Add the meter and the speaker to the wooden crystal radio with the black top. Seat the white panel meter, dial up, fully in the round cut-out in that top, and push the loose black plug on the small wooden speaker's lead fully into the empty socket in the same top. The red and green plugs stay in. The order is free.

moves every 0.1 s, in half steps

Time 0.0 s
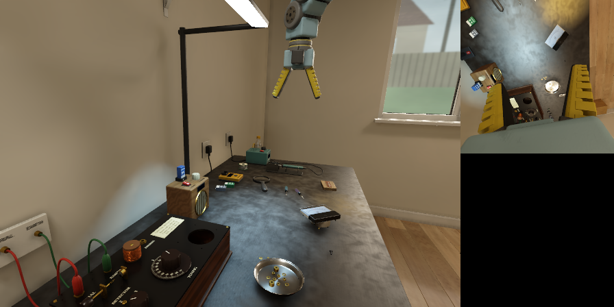C514 R549503434500600500593500463092e573440383

hold
R503514501500504500500
R507540502500508500500
R513572502500512500500
R516600504500518500500
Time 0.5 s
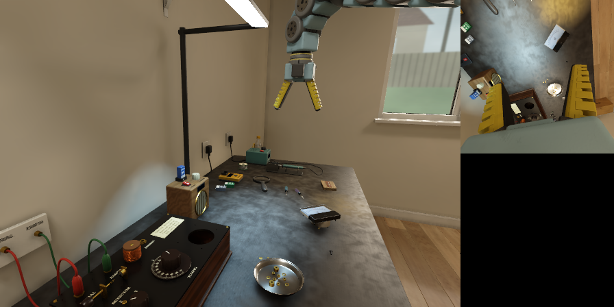C514 R551514435500600500590500456092e574446383

R519616500500522500500
R523618499503524501500
R527616500503528501500
R526618496503530501500
R530612495503534501500
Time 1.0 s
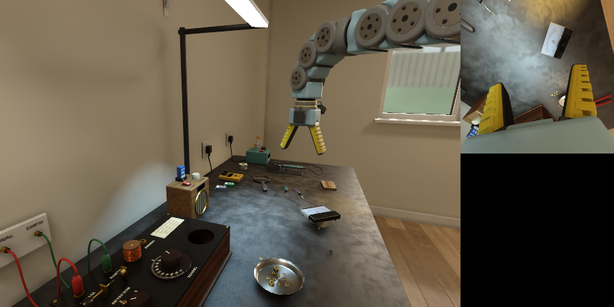C514 R558547434500600499575499434092e579467384

R539612490503538501500e529550497
R546604480502546499500
R556588470502556499500
R553562467503552501500
R543532470502542499500
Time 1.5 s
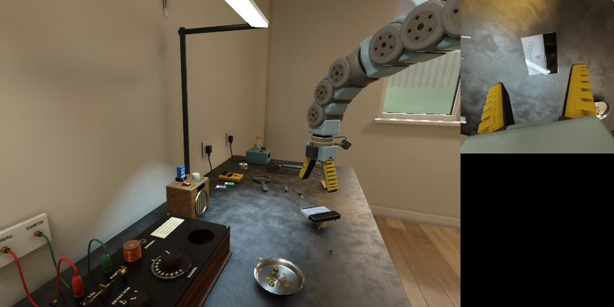C514 R571571427500600499539499408092e587475383

R528508481502526499500
R510500493
hold
R496498501
hold
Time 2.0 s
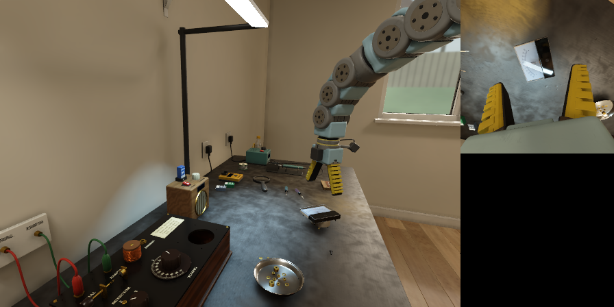C514 R573571425500600500532500405092e588471382

R498508501
R499520503
R498534501
R500548500
R500558500
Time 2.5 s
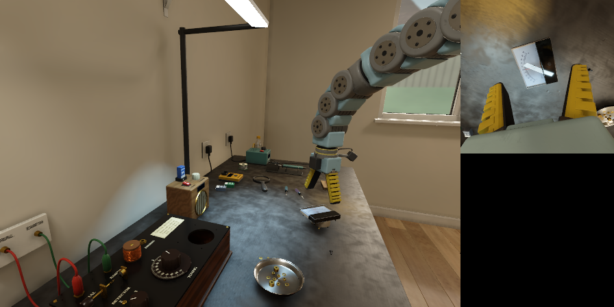C514 R573580426500600500532500405092e588479383

R498558501
R498550501
R500538500
R499524498
R498508501
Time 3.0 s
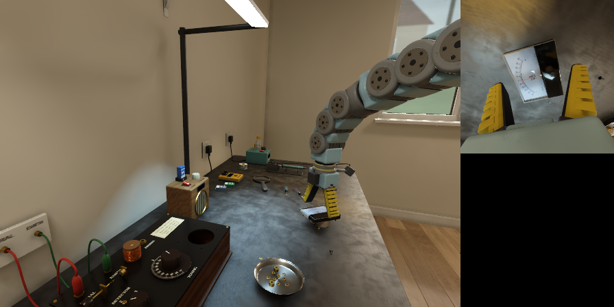C514 R573590426500600500532500405092e588492382

hold
hold
R500502500
R502508499
R502514499
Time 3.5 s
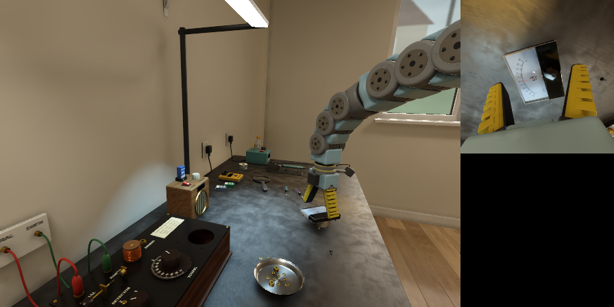C514 R573591426500600500532500405092e588493382

R503518501
R503518501
R503514497
hold
hold
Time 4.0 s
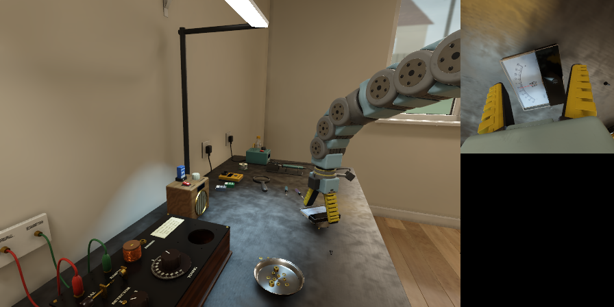C514 R574594426500600500532500405092e588497381

R498500501500500500460
R499500498500500500460
R500500500500500500460
R500500500500500500460
R497500499500500500490
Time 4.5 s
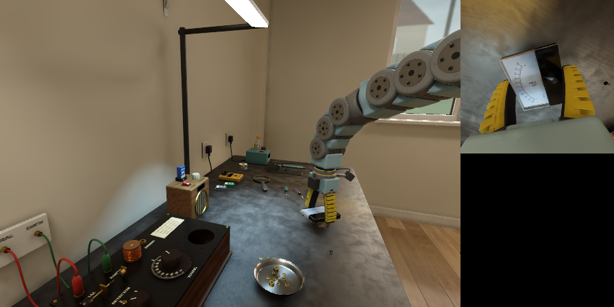C514 R574594426500600500532500405075e588497381

R500500500500500500490
R500500500500500500490
hold
hold
hold
hold
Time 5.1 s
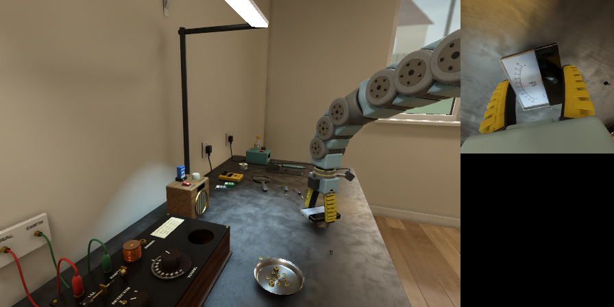C514 R574594426500600500532500405075e588497381

Re503508495
Re506518492
Re506518492
Re505522490
Re504528486
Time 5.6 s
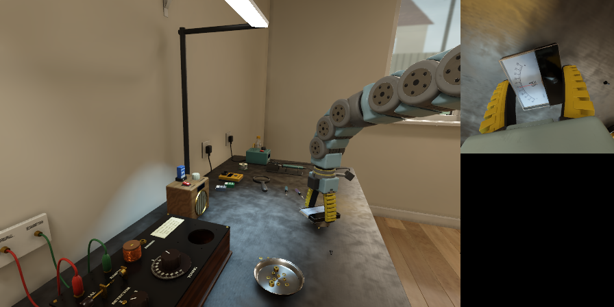C514 R574594426500600500532500405075e589501379

Re502528485
Re498522488
Re496522489
Re494526487
Re492524488
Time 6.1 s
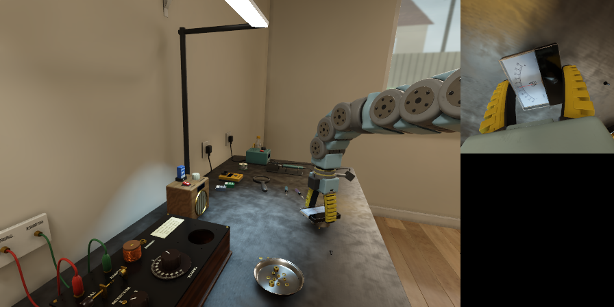C514 R574594426500600500532500405075e588508375

Re491522490
R500498500e491520490
R500486500e493510492
R500474500e493504490
R497460499500502500500e491500486
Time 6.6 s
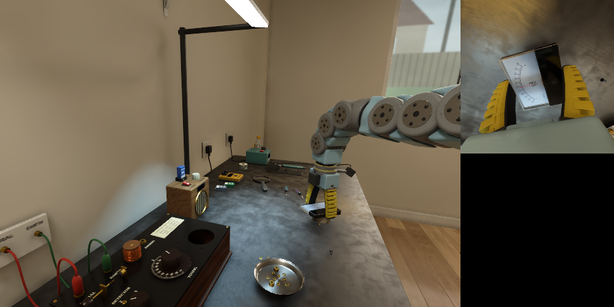C514 R574590426500600501532501405075e586512372

R495452485497504499500e485498479
R491448469499510498500e477496465
R486448456499514498500e475484453
R485456444497514499500e466484450
R483456445498516501500
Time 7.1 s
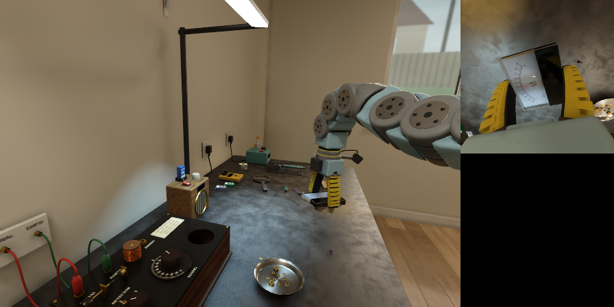C514 R570576415500600502521502402075e578512359

R482468434497518499500
R479478425497518497500
R475484420495518497500
R475490420497520497500
R480494429497518497500
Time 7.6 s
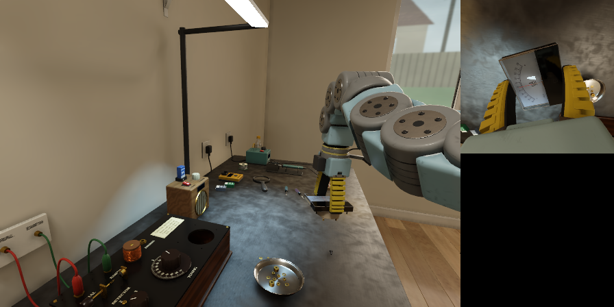C514 R565570394499600501502501400075e558513339

R485496446497512497500
R491496471497506497500
R494498487
hold
hold
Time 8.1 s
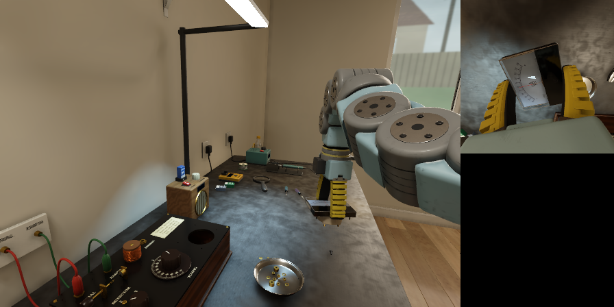C514 R563570388500600500498500400075e552513333

hold
B501500502
B505500508
B510500517
B515500525
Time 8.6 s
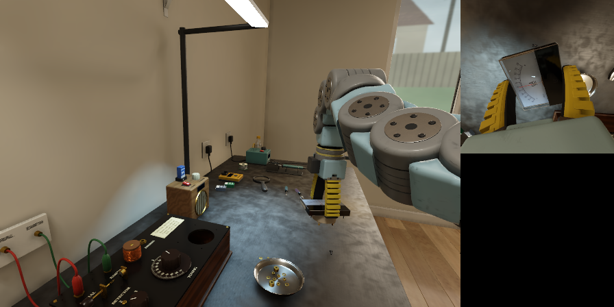C514 R559570390500600500501500400075e551513334

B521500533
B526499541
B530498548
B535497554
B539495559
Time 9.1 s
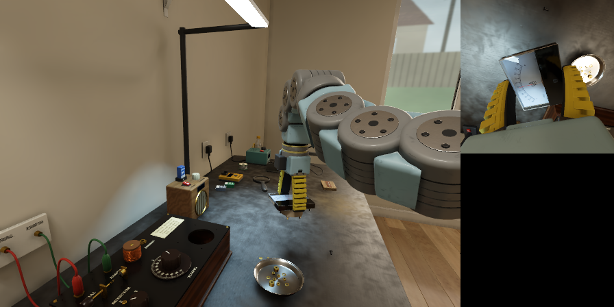C514 R538570397500600500519500402075e541513341

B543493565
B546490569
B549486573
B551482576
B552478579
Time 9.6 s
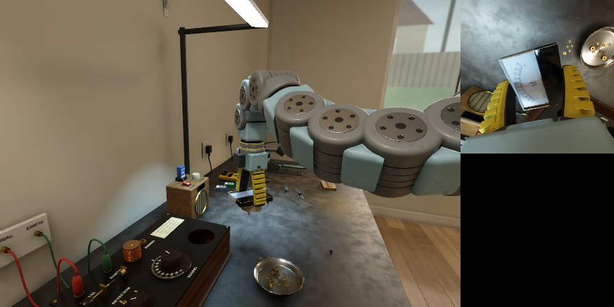C514 R511570402500600500546500411075e529513348

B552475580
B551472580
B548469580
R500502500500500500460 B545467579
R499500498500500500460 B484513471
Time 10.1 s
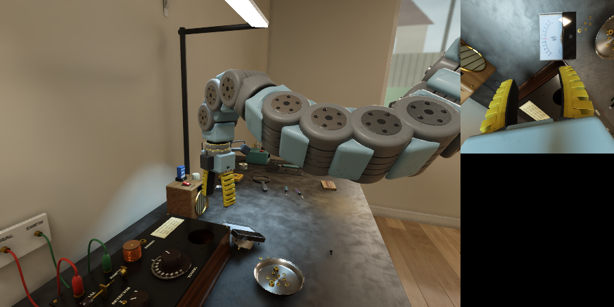C514 R492569400500600501569500428062e523513352

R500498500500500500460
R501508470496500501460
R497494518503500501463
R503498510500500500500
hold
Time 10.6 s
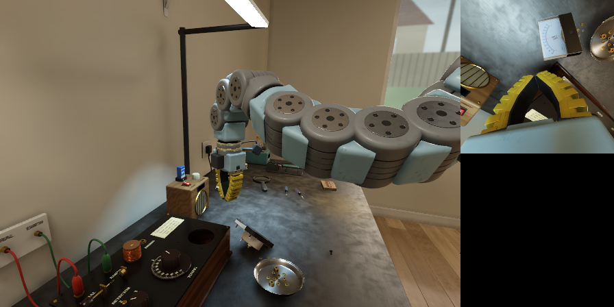C514 R499570401500600500560500420000e524513351

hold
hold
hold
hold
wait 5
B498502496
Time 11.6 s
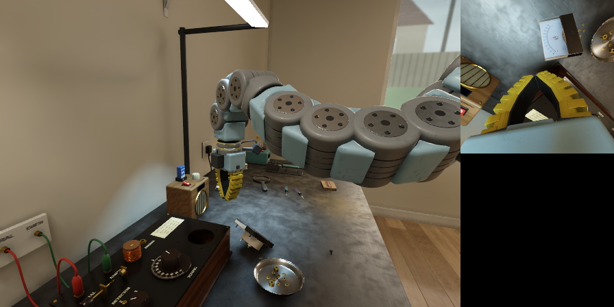C514 R499569402500600500560500420000e524513352

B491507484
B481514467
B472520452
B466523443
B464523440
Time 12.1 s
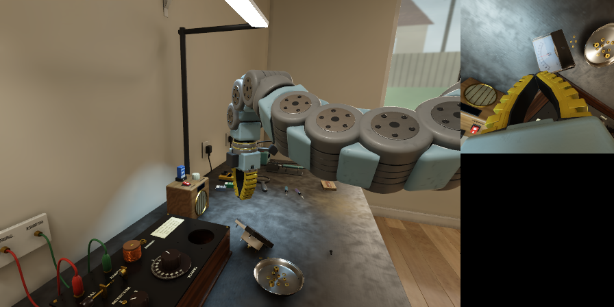C514 R511569403500600500547500412000e528513350

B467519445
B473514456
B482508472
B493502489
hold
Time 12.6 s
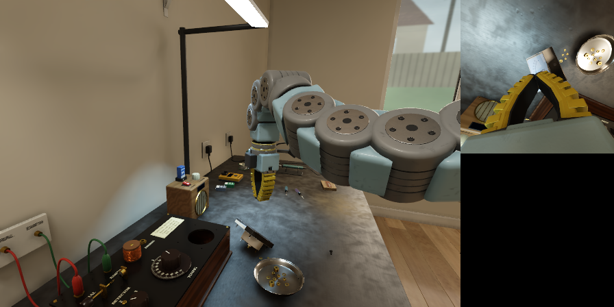C514 R522570402500600500536500407000e532513347

hold
hold
hold
R500502500500500500540
R501508497495498506540
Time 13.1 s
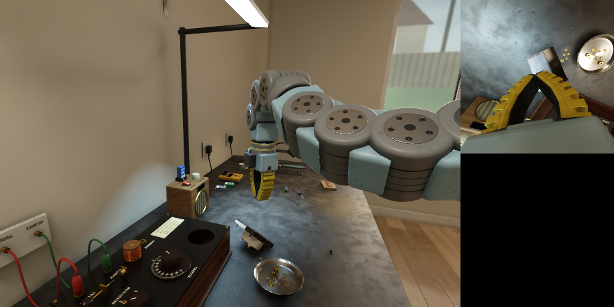C514 R521570402500600499536500407004e532513347

R503516497493494513540
R505524496491490519540
R505530494487490527540
R505532496486488529540
R506534494485488528523
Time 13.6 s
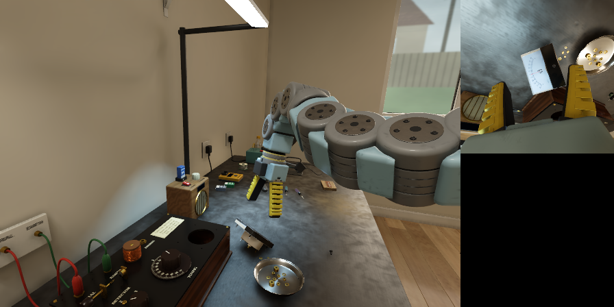C514 R522578401479597488545499411091e540516352

R504534492485490528500
R503530495486490529500
R500528494484492530500
R495528491484494530500
R489526491484496530500
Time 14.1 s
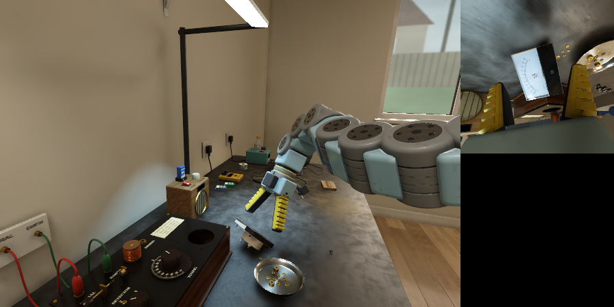C514 R522587399455585473552500415092e553524359

R486522490484498528500
R487516491486500523500
R492510494489502518500e532528515
R497504497
R499502498499500503500
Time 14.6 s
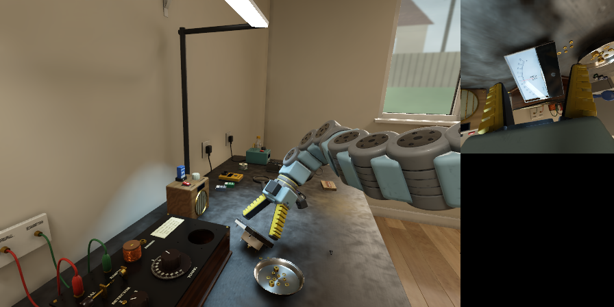C514 R519590397443574465552500415092e562530364

R497500499
hold
hold
hold
R495508497
R491514492
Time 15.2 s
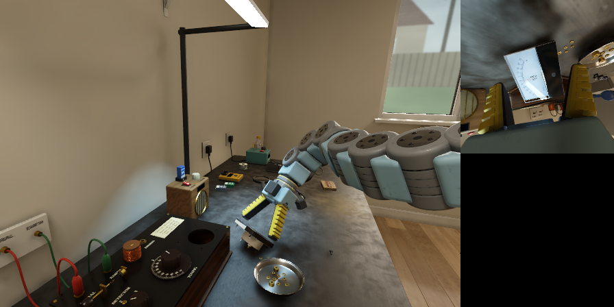C514 R519591397443574465552500415092e562531365

R489516491
R489516491
R494510495
R497504499500500500500
R500500500500500500460
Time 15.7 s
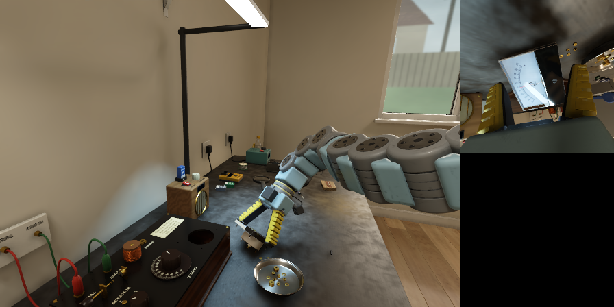C514 R517594395443574465553500415092e561532364

R500500500500500500460
R500500500500500500460
R500500500500500500460
R500500500500500500490
R500500500500500500490
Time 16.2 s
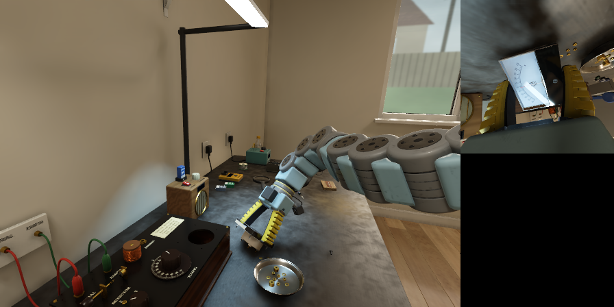C514 R517594395443574464553500415075e561532364

R500500500500500500490
hold
hold
R503490501503500495500
R503478503509500487500
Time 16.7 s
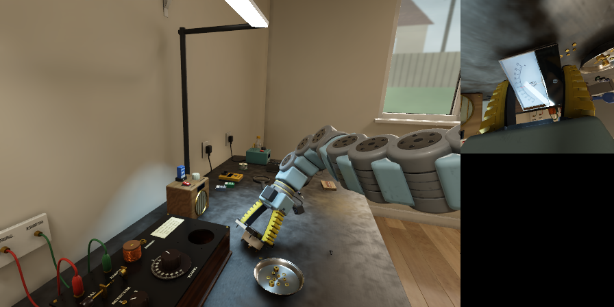C514 R517593395444575465552500415075e560531363

R501466504512500479500
R504458505515502474500
R504458507514504471500
R505464509514506471500e452458475
R505464515514508471500
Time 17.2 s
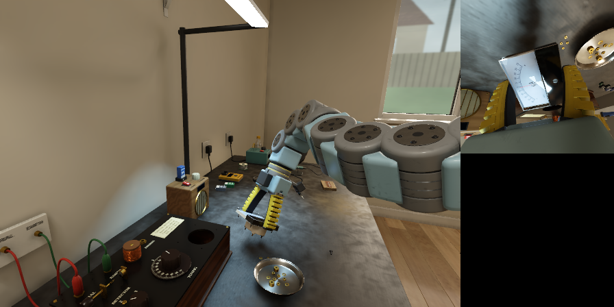C514 R519583397462590478549499413075e547521355

R506466513514510471500
R504468511516510470500
R505468511514510471500
R505466515514510471500
R504468513514510471500
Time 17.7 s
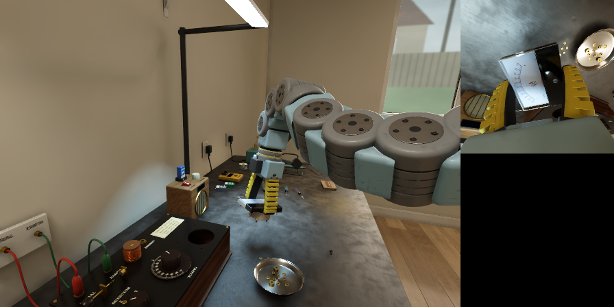C514 R520574401487599493540499409075e537515349

R505474509512508477500
R502480508510506484500
R502488506505504490500
R501496502
hold
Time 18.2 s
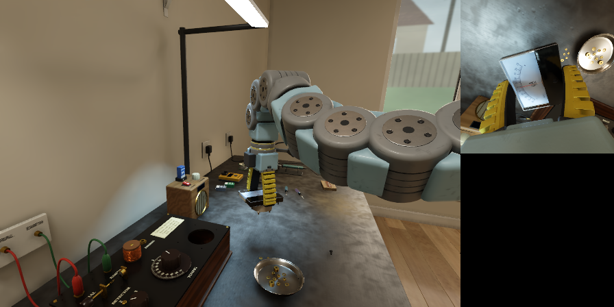C514 R521569402500600500536500407075e532513347

hold
B501500501
B504499506
B509496515
B516493526
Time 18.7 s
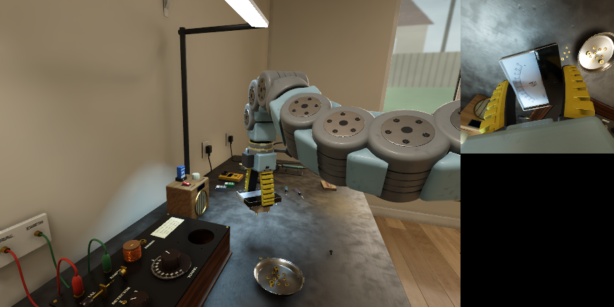C514 R519570402500600500538500407075e531513348

B522491537
B528488546
B533484554
B537480562
B540477568
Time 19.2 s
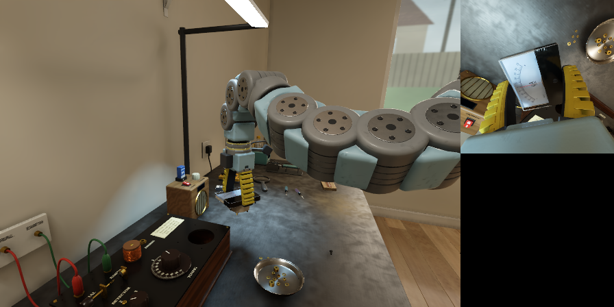C514 R503570401500600500555500416075e525513350

B541473572
B542469575
B541466576
B538464576
B535463575
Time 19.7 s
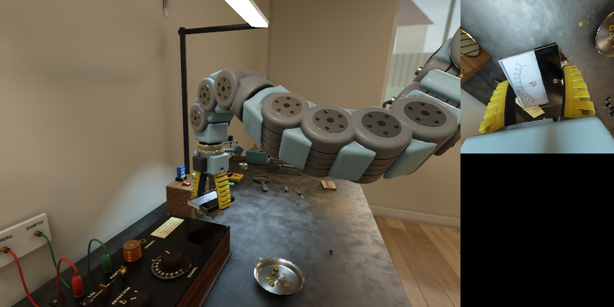C514 R486570394500600500576500436075e522513351

B531463571
B527464566
B522466561
B518470553
B514475544
